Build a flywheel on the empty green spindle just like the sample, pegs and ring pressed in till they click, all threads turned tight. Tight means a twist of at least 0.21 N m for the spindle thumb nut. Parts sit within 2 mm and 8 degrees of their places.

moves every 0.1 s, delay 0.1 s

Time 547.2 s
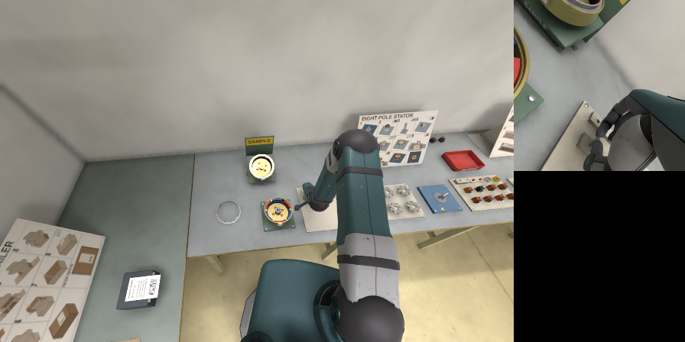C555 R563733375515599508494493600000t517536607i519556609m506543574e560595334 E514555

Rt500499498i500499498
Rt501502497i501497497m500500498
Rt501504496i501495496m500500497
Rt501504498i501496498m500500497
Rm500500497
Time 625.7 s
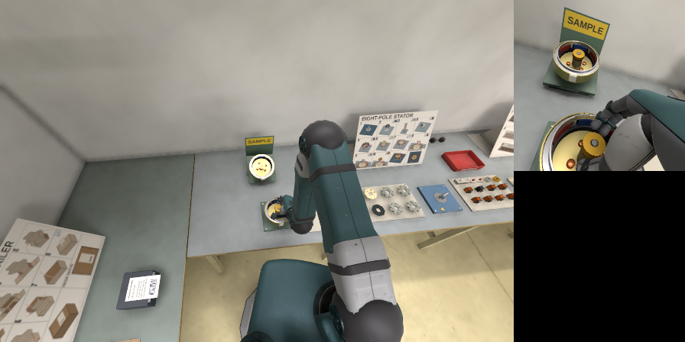C555 R525719352465593514528497596044t515517624i524575626m507576625e537586331 E514555

R498500501498488490500i500499500
R497499501498481483500
R496499501498475479500
R496499501500470477500
R495499500503467475500
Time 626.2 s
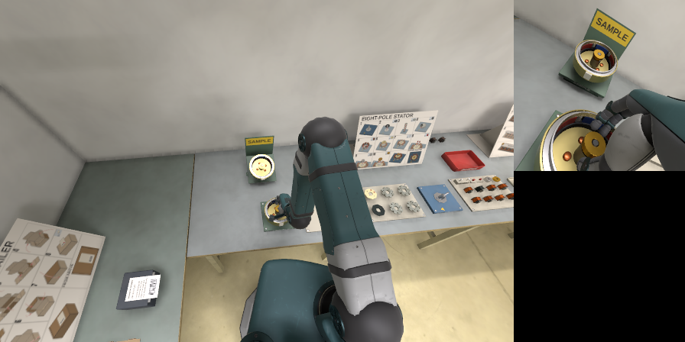C555 R525720352488599504497496600041t515519624i524574626m507575625e534581329 E514555

R495500498506466476500
R496500497508469478500
R497501497509473481500
R497501497509478484500i500498500m500499500
R498501498507485490500t500504500i500494500m500495500
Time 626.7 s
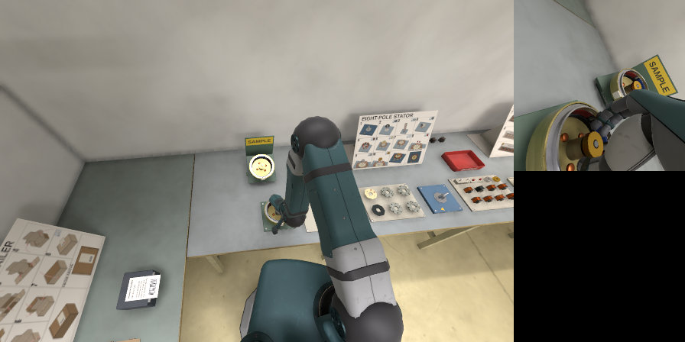C555 R525720352523595520443496582041t515519624i524574626m507575625e530582328 E514555

R499500499i500494500
R500500500501498499500t500504500i500494500m500495500
R500500500t500504500i500494500m500495500
Ri500494500m500495500
Rt500499500i500494500m500495500
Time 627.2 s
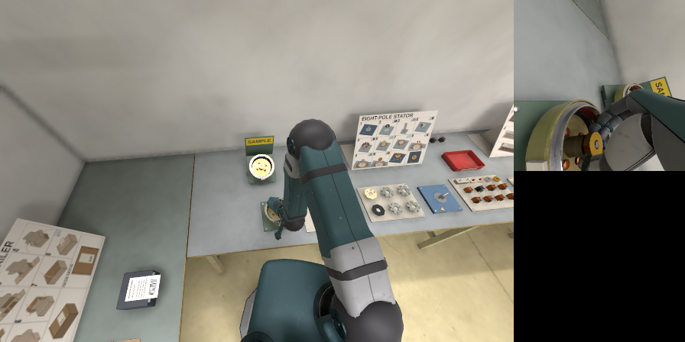C555 R524720352527593527435497576029t515523624i524566626m507568625e529583328 E514555

Ri500498499m500495500
Rm500498500
Rt501518496i498490497m499494497
Rt503532490i497483495m499488494
Rt503530491i497483495m499487494
Ri497483494
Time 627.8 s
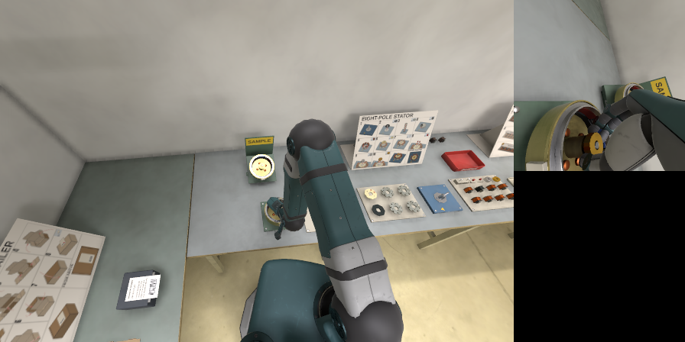C555 R524720352527593527435497576023t515525624i524563626m506564625e529583328 E514555

hold
hold
R500499500498503503500
R501499501496508506500
R502499502494513509500
R502498502493516511500t504530489i496482493m499486494
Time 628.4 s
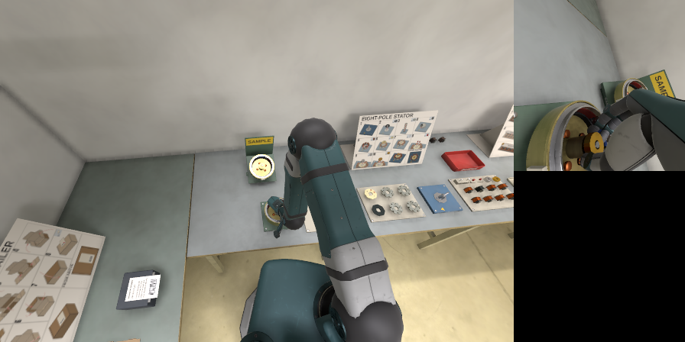C555 R524720352522596519444497583023t514525624i525562626m506563625e530581328 E514555

R502499502493518513500t505534487i496480492m499485493
R503499502494521515500t505532488i496481493m499486494
R504499502495524517500t505528490i497483493m500488495
R504499501495525518500
R504500501497525518500
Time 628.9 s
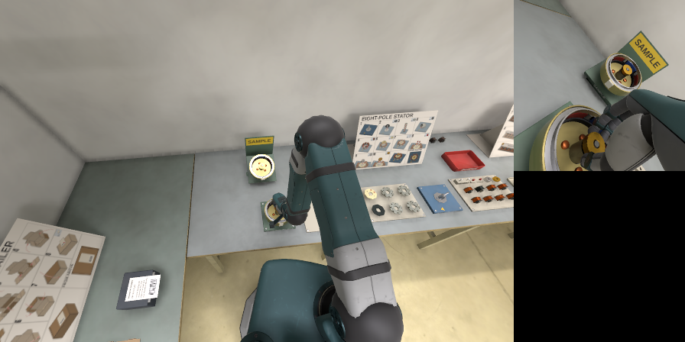C555 R525719352498600504481496598023t513525624i524562626m506563624e534580328 E514555

R504500500499524518500t505530489i497482493m499487495
R504500499500522517500t507534487i497481492m499486494
R504500499501519515500t508538484i496479491m499484493
R504500499502516514500t510539483i496478490m500483492
R503501498503514512500
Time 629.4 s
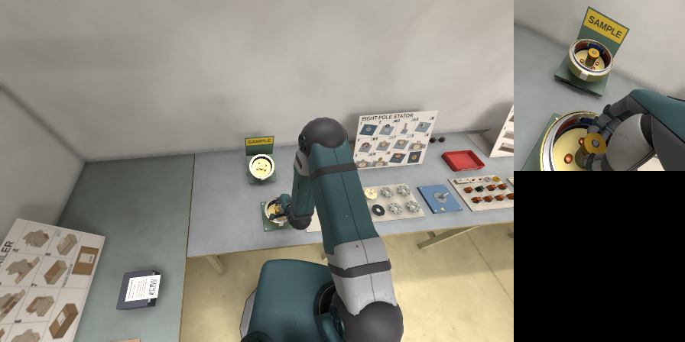C555 R525719352472595509519496598022t510526624i525561625m506564624e536584330 E514555

R503501499502510509500m499482492
hold
hold
Rt513537484i491479491
hold
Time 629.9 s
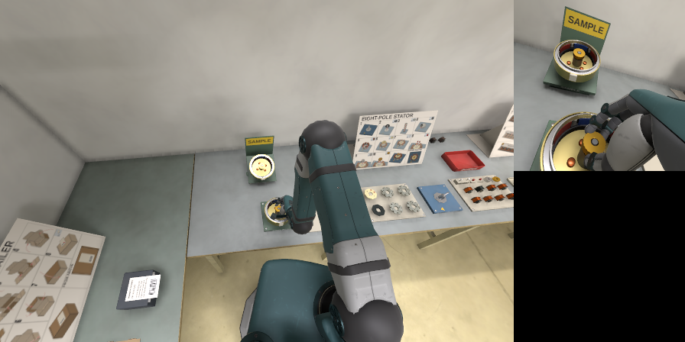C555 R525720352465593513528497596021t510527623i528561625m506564625e537586331 E514555

Rt514538484i492477490
R501500500t513537485i495477490m499482493
Rt507519495i499488496m500491497
Rt499500500i502500500m501500500
R501500500499496496500t499498500i501502500m501503500
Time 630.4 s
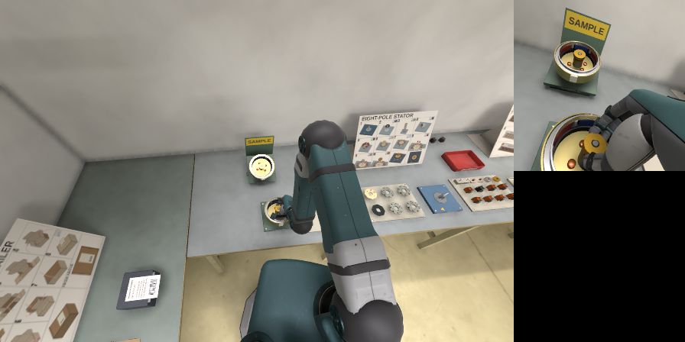C555 R525719352465593513528496596024t511525624i524563626m505564625e536586331 E514555

R499500501498489490500t499497499i500504500m500505500
R497500501498481484500t501492499i500512499m500511500
R497499501498475480500t503493500i500513499
R496499501500471477500t503497501i500508500m501505501
R495499500503467475500t503501501i500501500
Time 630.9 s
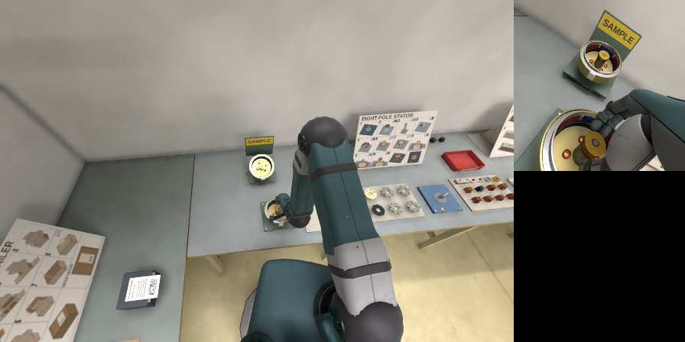C555 R525720352492600504491496599044t513517624i524577625m506575625e534581329 E514555

R495499499506466475500i500498500
R496500498508468477500
R496501497509473481500
R497501496509478485500t500501500i500498500m500498500
R498501497507486490500t500505500i500495500m500494500
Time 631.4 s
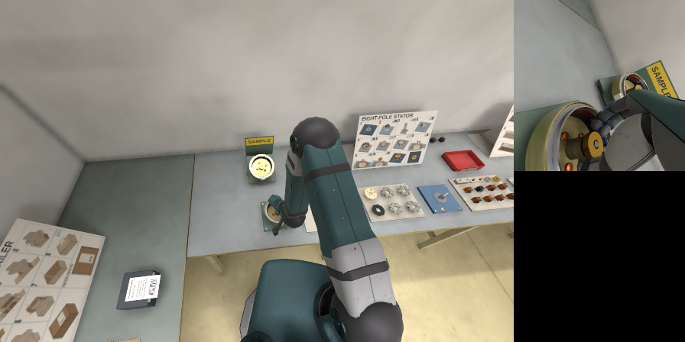C555 R524719352524594522440497580040t515519624i524574625m507574626e530582328 E514555

R499500499504494496500i500495500
Ri500495500m500494500
R500500500500500500500t500499500i500494500m500494500
Ri500495500m500494500
Ri500494500m500494500
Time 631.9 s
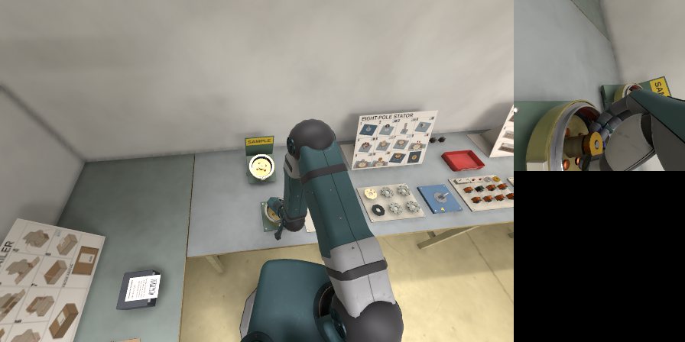C555 R524719352527593527436496576029t515521624i524566626m507565626e529583328 E514555

Ri500494500m500499499
Rt500501500i500499500m500498499
Rt502517496i498492497m499491496
Rt503532490i497485494m499484493
Rt503531490m499484493
Rt503528491i498486495
hold
Rt504531489i498484494m499483492
R501499500498503502500t505535486i497482493m499482491
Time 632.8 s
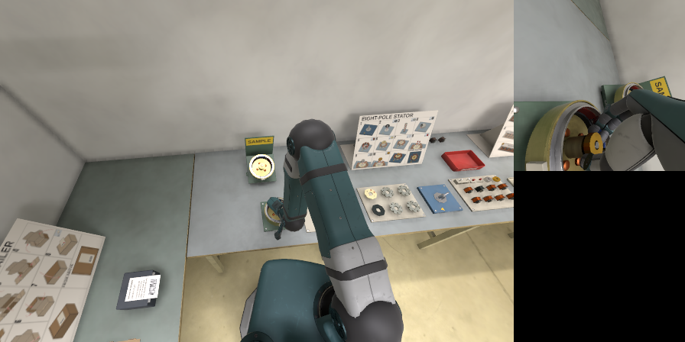C555 R524720352526593527436496576024t514524624i524563625m507563625e529583328 E514555

R501499501495508506500t506538484i496481492m498480490
R501499501494513509500i496481492m498480490
R502498502493516511500
R503498502493518513500
R503499502493521515500
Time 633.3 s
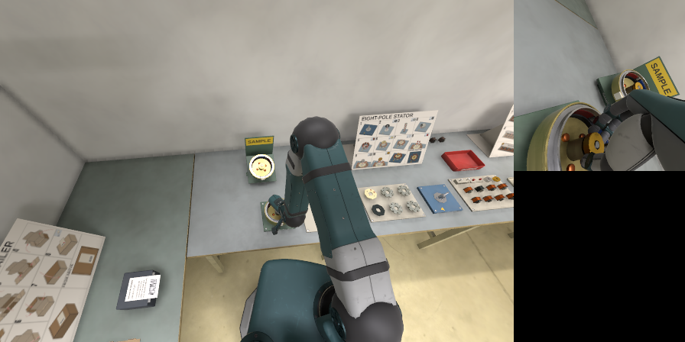C555 R524720352515598511456496589022t512525624i524562625m506562625e531580327 E514555

R504499502494524516500
R505499501495525518500
R505499500497525518500t513537484
R506500500499525518500
R506500499500523517500t518536485m499479489
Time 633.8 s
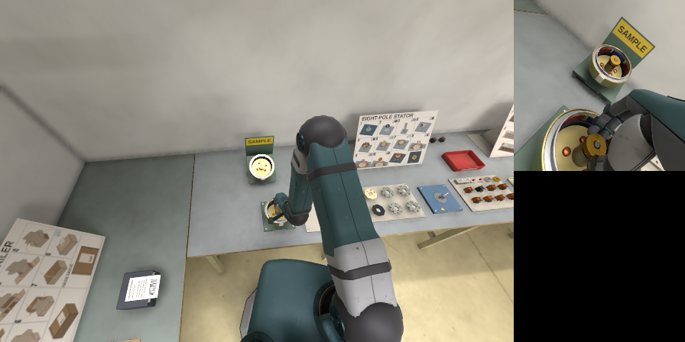C555 R525719352486599504499496600020t504527622i524561624m506564625e535581329 E514555

R505500499501520516500
R505501498502517514500t521536485m497477489
R503501498502514512500
R502501498502510509500t523536485m493476488
Rt525535485i496482492m493475486
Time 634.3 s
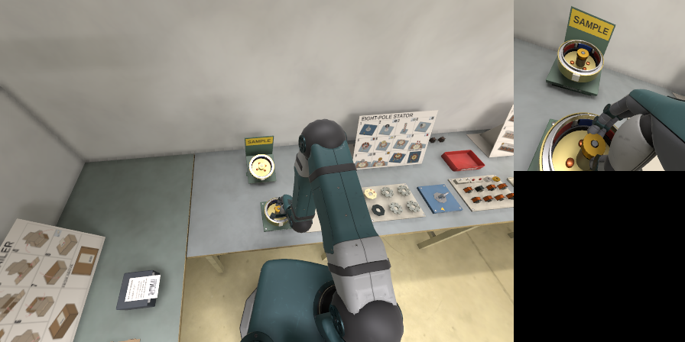C555 R525719352466593513527497596019t502529621i524561625m511564626e536585331 E514555

hold
Rt527535485i496481492
Ri496479491m498479489
hold
Rt523534486m498479490
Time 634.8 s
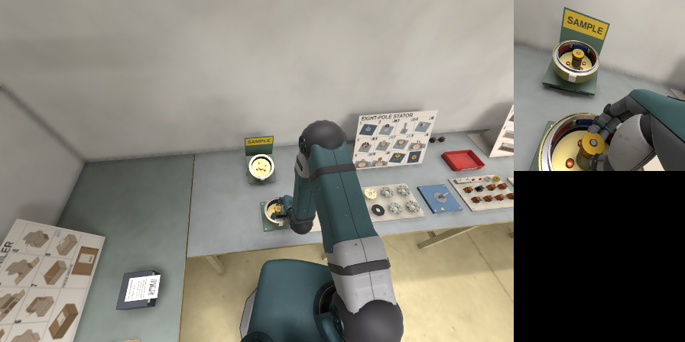C555 R525720352465593513528497596019t505528622i524563625m510562624e536586331 E514555

Rt512517496i498490497m496488496
R496500500t498500500i501500500m497500500
R496492500500498499500t498498500i500502500m497502500
R498481500500496497500t500499500i500501500
R501471501500493493500t501500500
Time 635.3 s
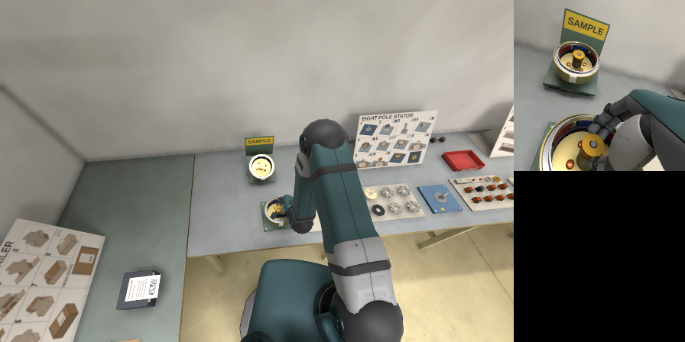C555 R526716352467593513526496596024t503526622i524565625m507566625e537582329 E514555

R505468502499490489500t502497500i500504500m500503499
R507469503499487487500t505485501i500516500m500516500
R507471503499486486500t508478502i500523500m500524501
R507472503499486486500t508482502
R507473503499486487500t506490501m499511500
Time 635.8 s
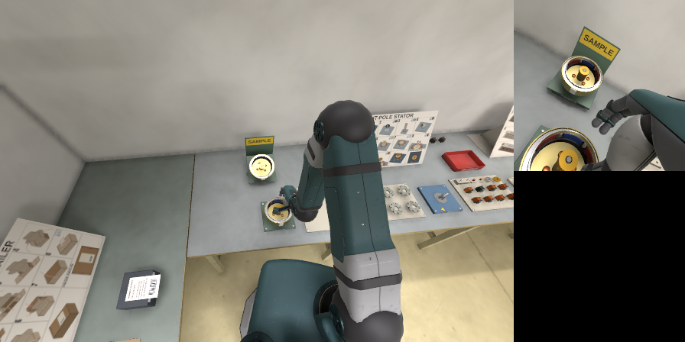C555 R529700353486599506503494600063t511508624i524586626m507586626e540562318 E514555

R506476503499488489500
R504481502499490491500t502499500
R503488501499493494500i499501500
R502494501499497497500
hold
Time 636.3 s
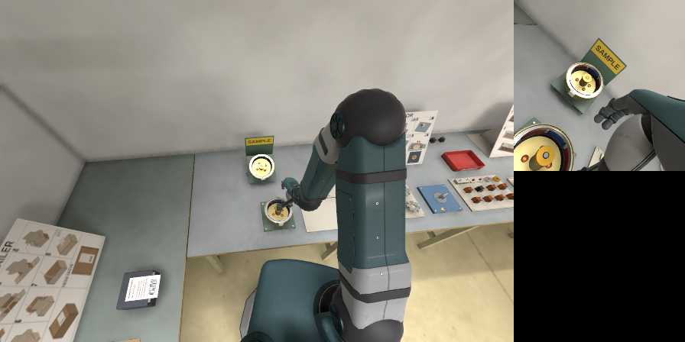C555 R532692354500600504487496599070t515504624i524589625m506590625e542553311 E514555

R500500500
hold
hold
hold
hold
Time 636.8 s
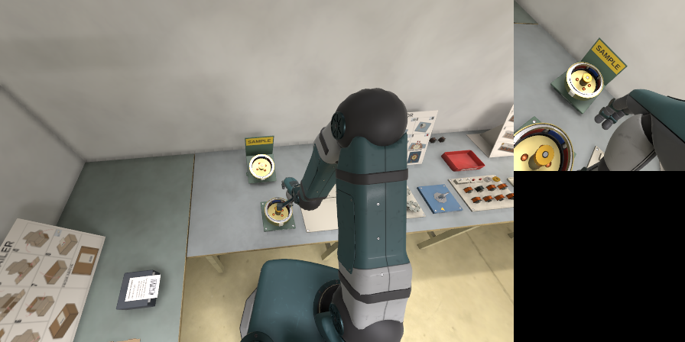C555 R532692354500600503487497599070t515504624i523589625m506590625e542553311 E514555

hold
hold
hold
hold
hold
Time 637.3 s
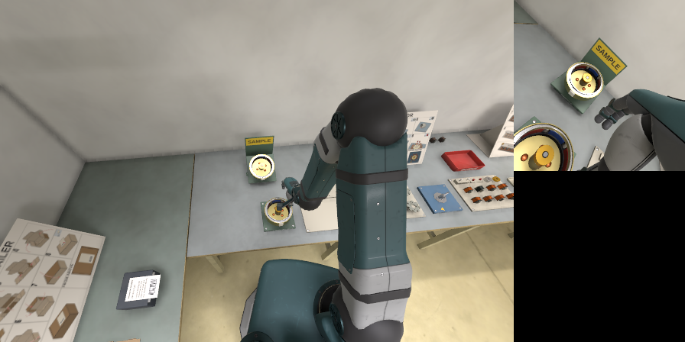C555 R532692354500600503487497599070t515504624i523589625m506590625e542553311 E514555

done
